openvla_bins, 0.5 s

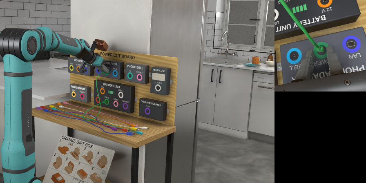R -188 -122 2013, 49 45 75, -78 -15 60, 26. Camera 545, 4 -98 -20

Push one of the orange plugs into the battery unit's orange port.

102 109 106 128 116 125 60
